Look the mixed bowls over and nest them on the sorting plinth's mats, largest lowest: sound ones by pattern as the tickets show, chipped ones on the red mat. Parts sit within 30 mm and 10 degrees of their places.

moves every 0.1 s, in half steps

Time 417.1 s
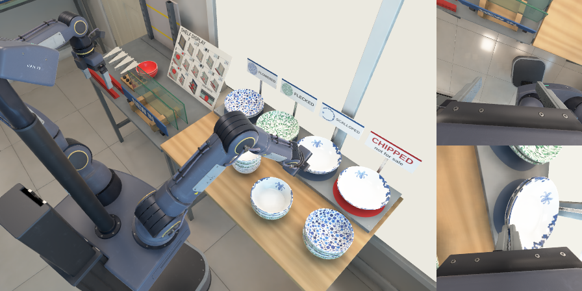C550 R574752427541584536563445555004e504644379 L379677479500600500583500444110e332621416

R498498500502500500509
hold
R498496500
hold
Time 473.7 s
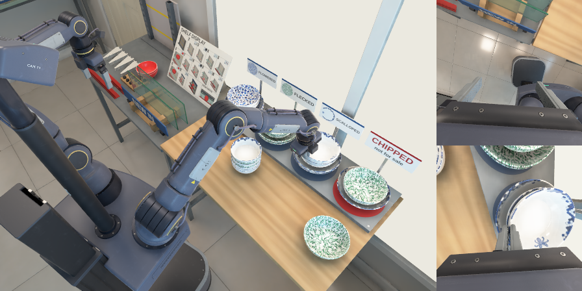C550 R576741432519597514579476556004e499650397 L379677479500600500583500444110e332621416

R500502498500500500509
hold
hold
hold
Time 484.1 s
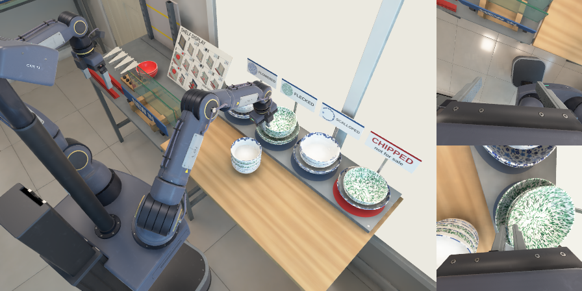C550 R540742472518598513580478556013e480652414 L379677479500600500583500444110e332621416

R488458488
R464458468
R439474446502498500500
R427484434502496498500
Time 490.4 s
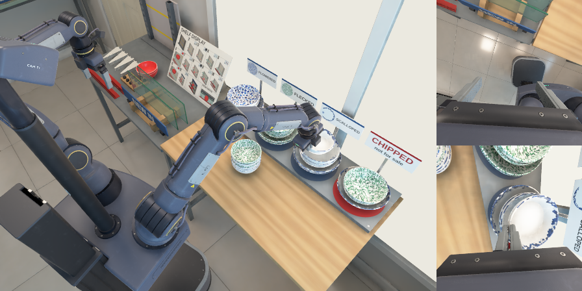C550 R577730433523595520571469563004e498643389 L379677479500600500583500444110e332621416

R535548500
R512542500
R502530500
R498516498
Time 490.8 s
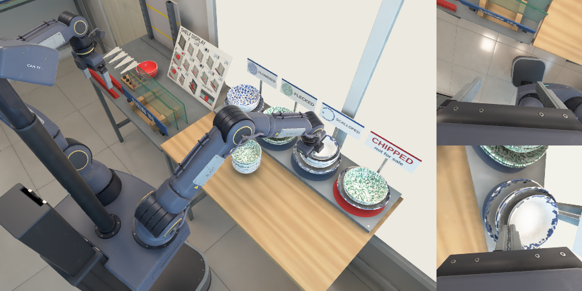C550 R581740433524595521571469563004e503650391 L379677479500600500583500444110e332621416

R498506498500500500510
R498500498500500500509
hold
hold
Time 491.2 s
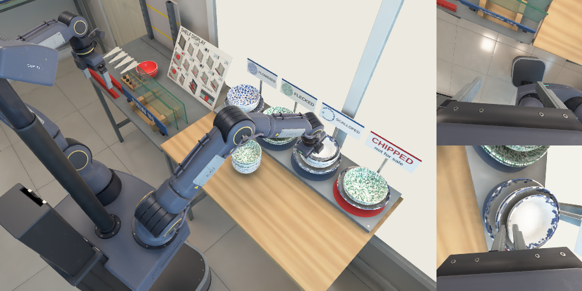C550 R581740433524595520571469563013e504650391 L379677479500600500583500444110e332621416

R498500500
hold
hold
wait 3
R495482495
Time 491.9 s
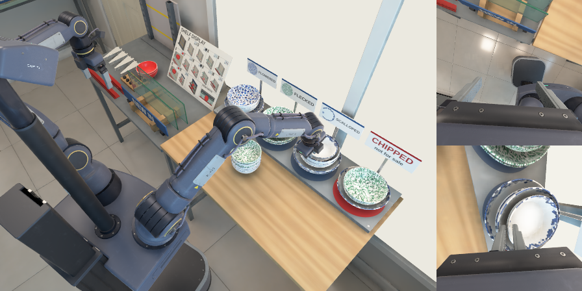C550 R581741433524595520571469563013e504650391 L379677479500600500583500444110e332621416

R486468490
R454468492e466460494
R420478494500500502500e448446493
R402486496
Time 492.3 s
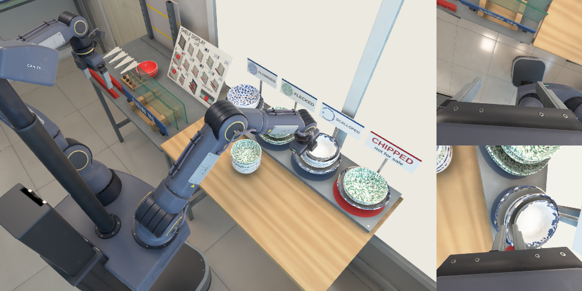C550 R572735432523595521571469563013e497642389 L379677479500600500583500444110e332621416

R396494497
R392498497
R392500497
R392502497498500502500
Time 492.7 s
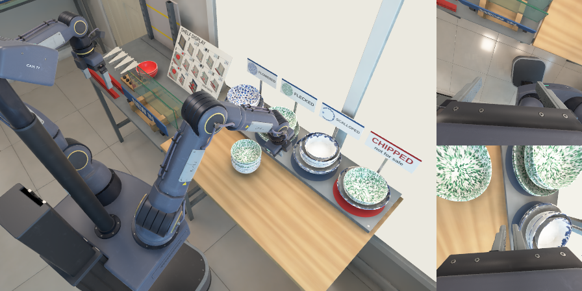C550 R549735432524595521571468563013e484631385 L379677479500600500583500444110e332621416

R390502500
R392502497e436472497
R394502497
R392504497498500502500
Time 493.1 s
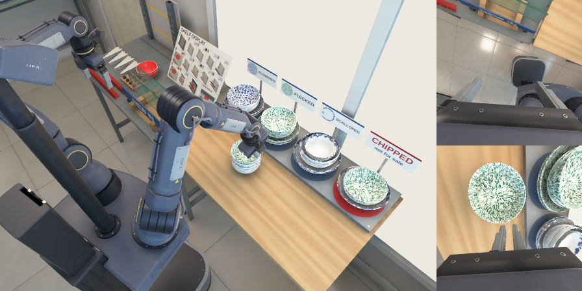C550 R525735432523595520572469563013e470624383 L379677479500600500583500444110e332621416

R394504499
R394502499
R398502498
R416502497
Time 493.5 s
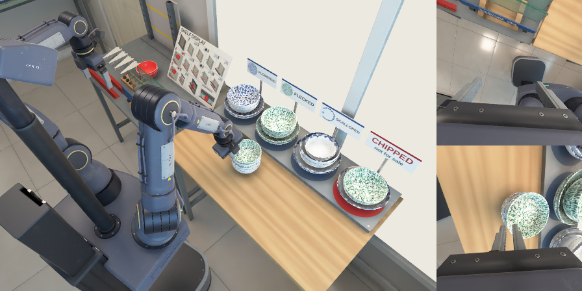C550 R505736432522595520572470563013e456621382 L378677479500600500583500444110e332621416

R440502497
R469500498
R491500497
hold
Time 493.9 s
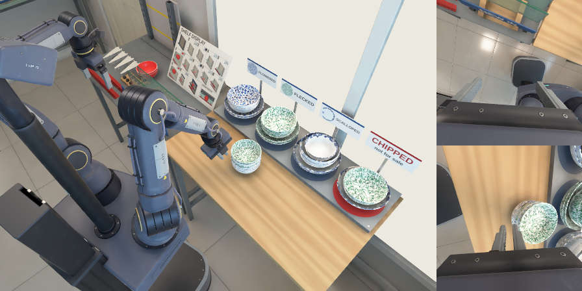C550 R494736432522595520572470563013e451620381 L378677479500600500583500444110e332621416

hold
hold
hold
R516498499
R534500498
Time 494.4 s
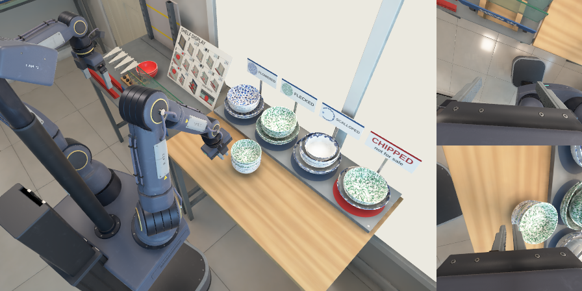C550 R495737432522596520572471563013e452620381 L378677479500600500583500444110e332621416

R547510500498500500500
R547522504e534516528
R533530504e528518533
R519532505e524518530
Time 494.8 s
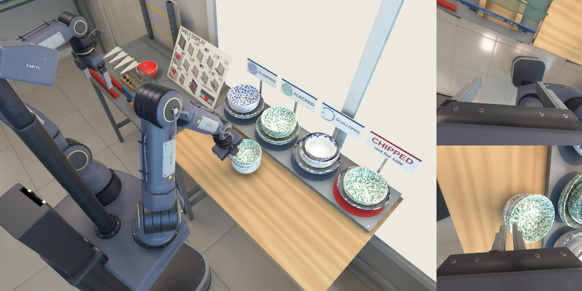C550 R505741433522596519572472563013e459623386 L379677479500600500583500444110e332621416

R509526504
R505520503
R502512500
hold
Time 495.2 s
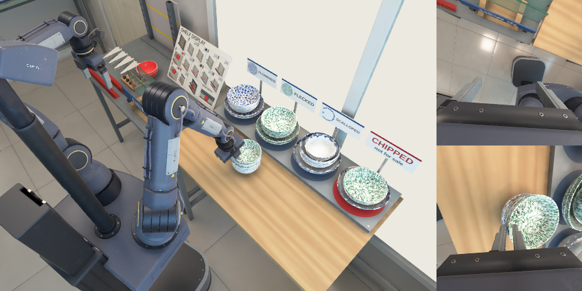C550 R506746434522596519572471563013e462625390 L378677479500600500583500444110e332621416

R500500498
R500500498500500500487
hold
hold
hold
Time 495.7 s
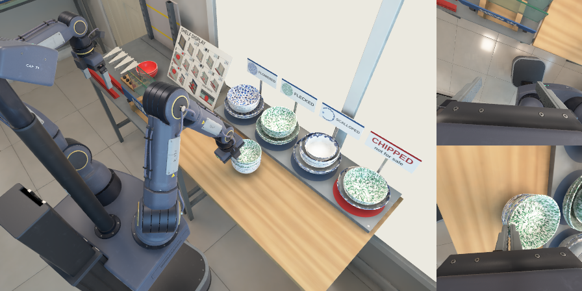C550 R506746434522596519572471563004e462626391 L378677479500600500583500444110e332621416

R502496498502500500500
R502488498504500497500
R500478498503500495500
R500462498
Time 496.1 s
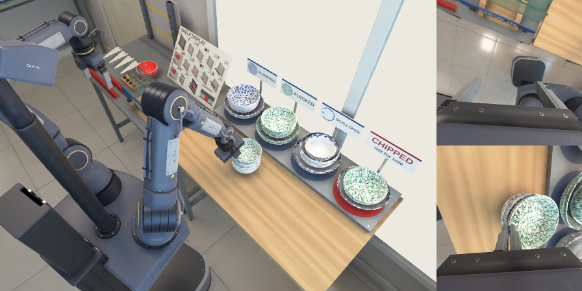C550 R506744434523595520571469563004e461624389 L379677479500600500583500444110e332621416

R500450500502500498500
R500448500
R500458498
R500476498502500500500
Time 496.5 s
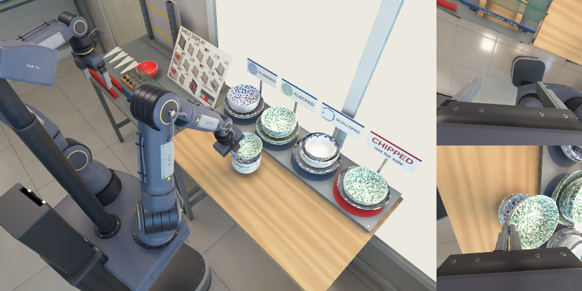C550 R506734434524595520571469563004e457621382 L378677479500600500583500444110e332621416

hold
R500498498
hold
R500494500
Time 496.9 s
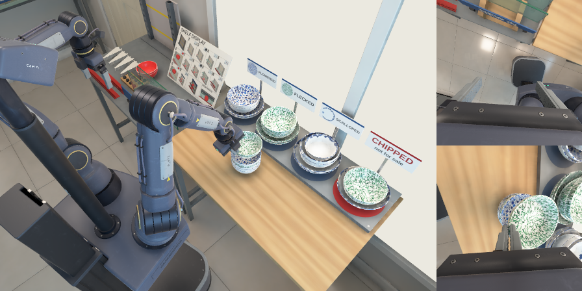C550 R506733434523595521571469563004e457621381 L379677479500600500583500444110e332621416

R508484509
R520474519
R539472538e508510521
R555474555502500498500
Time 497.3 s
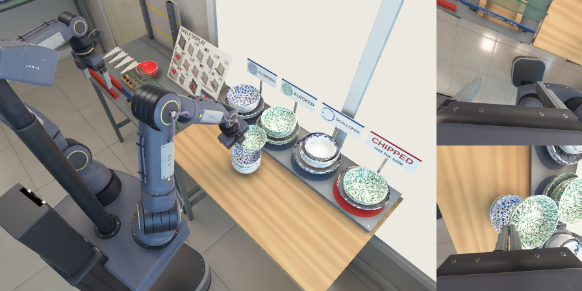C550 R512729440523595521571469563004e458621383 L378677479500600500583500444110e332621416

R565478565
R569482569
R570486571
R570490573
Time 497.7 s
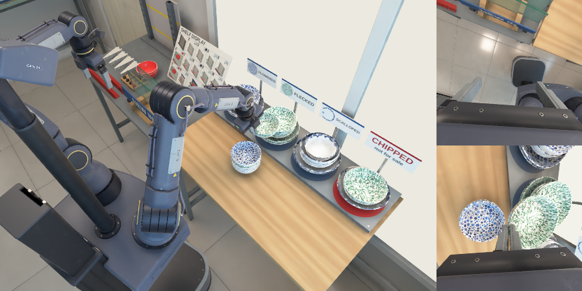C550 R527726455524595520571469563004e465628394 L379677479500600500583500444110e332621416

R570496571e540552562
R570504571
R562518564
R554534553
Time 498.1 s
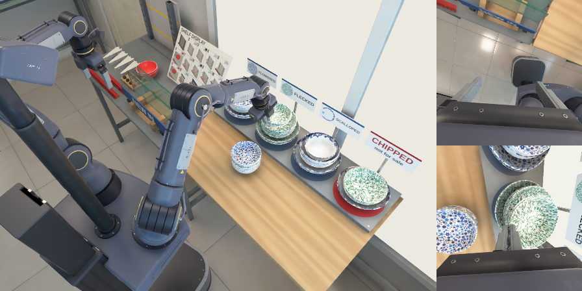C550 R541729470524595520571469563004e475640406 L379677479500600500583500444110e332621416

R537544536
R520548519
R507540507
R500528500
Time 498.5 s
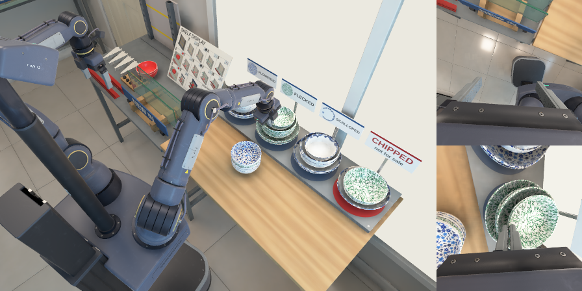C550 R545738474524595521571468563004e480650412 L379677479500600500583500444110e332621416

R500514498
R500506498500500500510
R500502498500500500509
hold
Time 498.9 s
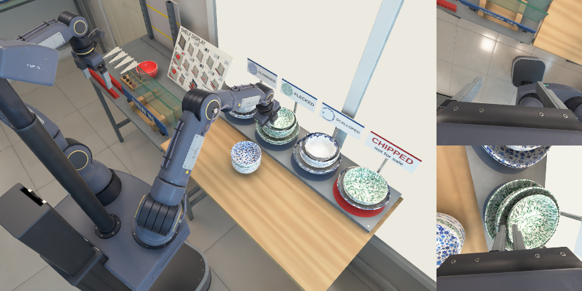C550 R545741474524595521571468563014e481651412 L378677479500600500583500444110e332621416

hold
hold
hold
R495484495
R485470486
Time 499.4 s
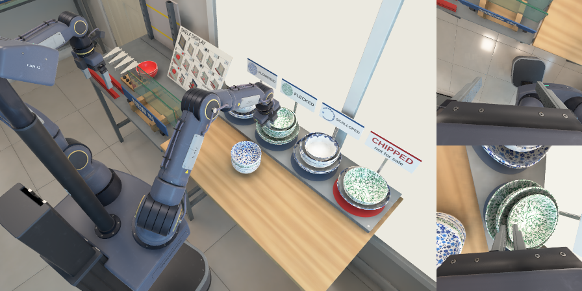C550 R545739474524595521571468563013e480650412 L379677479500600500583500444110e332621416

R461470466
R437480446e454442470
R421492435498502502500
R416500428
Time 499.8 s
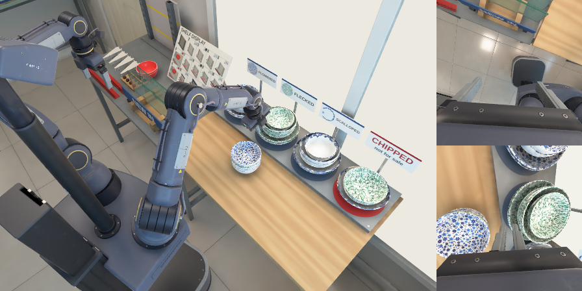C550 R531735463524595521572469562013e471638405 L378677479500600500583500444110e332621416

R415506426
R411510427
R413510426498500502500e450462460
R416510428e452468462
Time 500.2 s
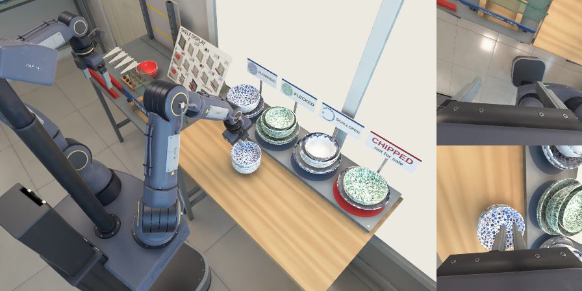C550 R512737447523595520572469562013e461628395 L378677479500600500583500444110e332621416

R416510428
R418510432498500500500
R433508443
R452506458
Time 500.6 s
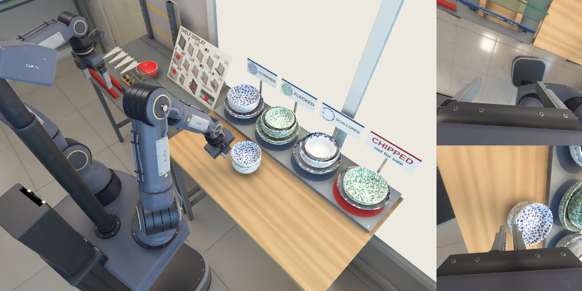C550 R496739434523595520572470562013e452622387 L378677479500600500583500444110e332621416

R476502478498500502500
R492500491
hold
hold
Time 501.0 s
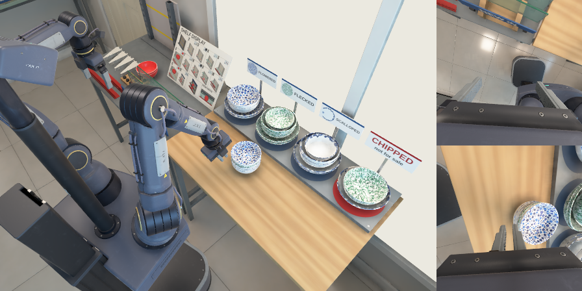C550 R494740432522596519572471563013e450621385 L379677479500600500583500444110e332621416

R518498499
R536500497
R546510498
R547520502500498500500
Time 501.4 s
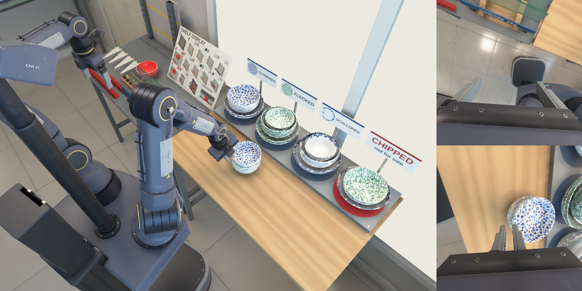C550 R502742432522596519572471563013e456622386 L378677479500600500583500444110e332621416

R535528504
R519532505
R509528503
R504520501
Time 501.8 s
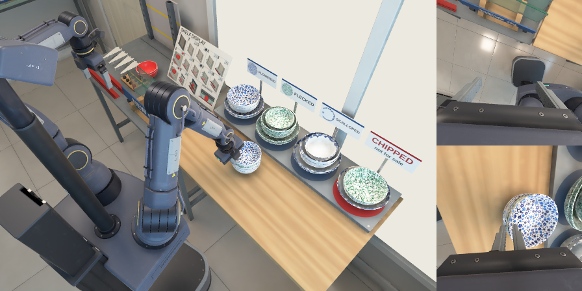C550 R506748433522596519572471563013e463626391 L378677479500600500583500444110e332621416

R502510502
R500504500
hold
R500500498
R502498498500500500487
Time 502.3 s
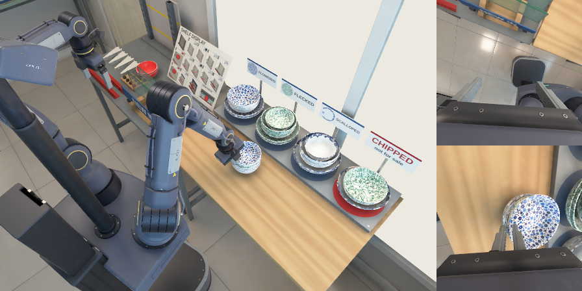C550 R506749434522596519572471563013e464627393 L378677479500600500583500444110e332621416

hold
hold
hold
hold
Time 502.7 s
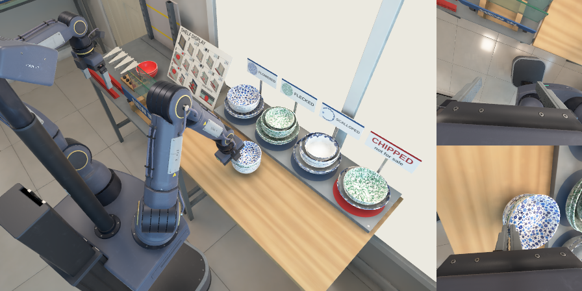C550 R506749434522596519572471564004e464627392 L378677479500600500583500444110e332621416

R500500498
R500498498
R502490498502502498500
R502478498503502495500
R500460498503500495500
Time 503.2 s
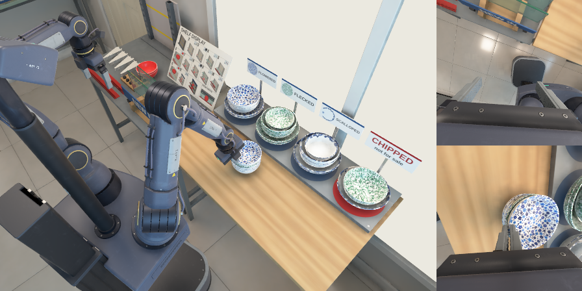C550 R506747434523595520572470563003e462626391 L379677479500600500583500444110e332621416

R498450498
R500450500502500498500e472482470
R500458500e475486476
R500474500e487492486
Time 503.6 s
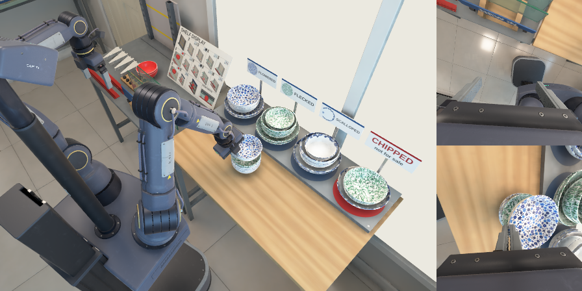C550 R506737434524595520571468563003e457622385 L378677479500600500583500444110e332621416

Re497498496
hold
R500498498502500500500
hold
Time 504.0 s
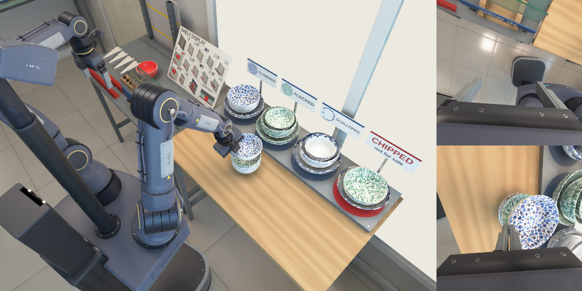C550 R506736434524595521571468563003e457622384 L379677479500600500583500444110e332621416

R500496500
R501484514502498498500
R502472532502496498500
R503468562500492500500
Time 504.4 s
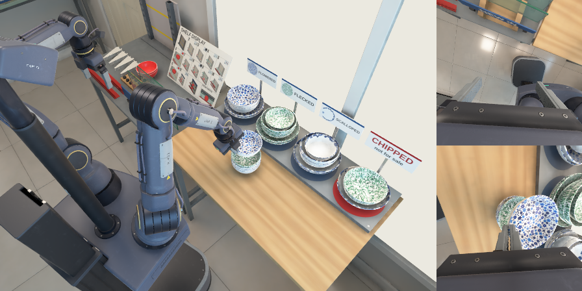C550 R507734437524595521570468563003e456622384 L378677479500600500583500444110e332621416

R506472588500490500500e498520543
R508478602502488500500e502528555
R507480606502484500500
R508480612502482500500
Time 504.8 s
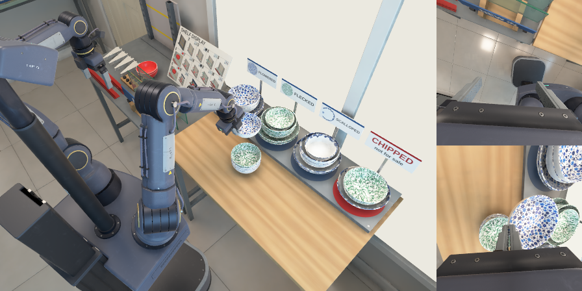C550 R508729459521595523564469570003e457627395 L378677479500600500583500444110e332621416

R510484608504482497500
R510486610504482497500
R510486610502482500500
R510490610502484500500e522566567
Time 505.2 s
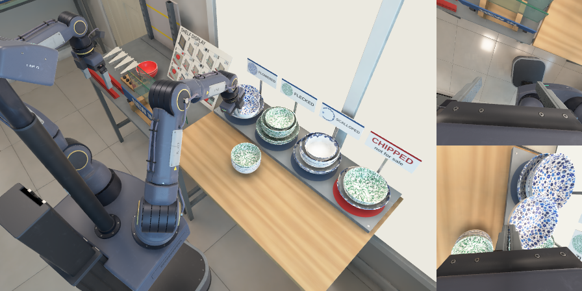C550 R510726483518595525554469578003e462637408 L378677479500600500583500444110e332621416

R512496610504484499500e523576569
R510510608504486499500
R510524598504488499500
R507542572
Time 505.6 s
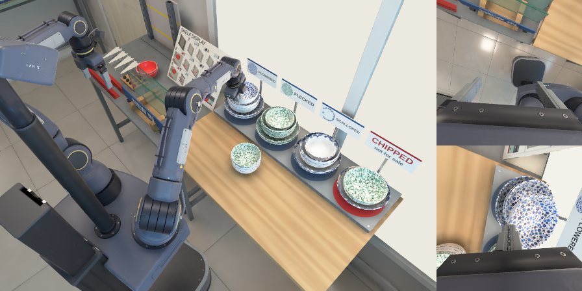C550 R512729506515595527545469583003e468656422 L378677479500600500583500444110e332621416

R505550540504496497500
R501544518
R501532506
R502516498
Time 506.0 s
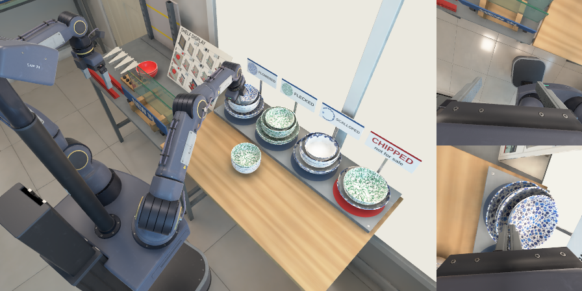C550 R513739512515595528544468584003e470666427 L378677479500600500583500444110e332621416

R502506498500500500510
R500500498500500500509
hold
hold
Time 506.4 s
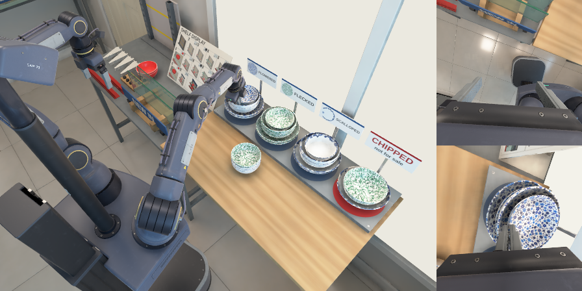C550 R513741512515595528544468584003e470667427 L378677479500600500583500444110e332621416

hold
hold
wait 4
R501498496
hold
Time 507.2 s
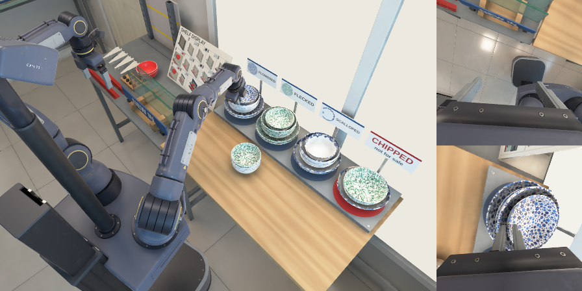C550 R513741512515595528544468584012e470666427 L378677479500600500583500444110e332621416

hold
hold
R499482492
R495468483
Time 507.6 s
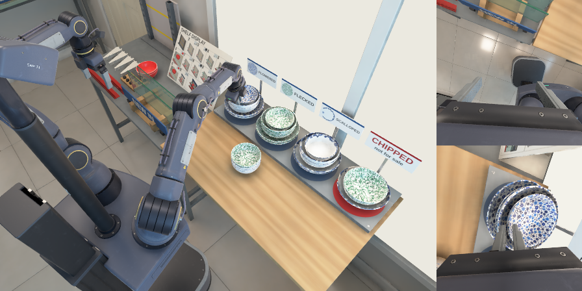C550 R513738511515595528544468584012e470665426 L378677479500600500583500444110e332621416

R488470455500504502500
R482484426498508502500
R479494406500510500500e465416453
R477502398500512500500e465424452
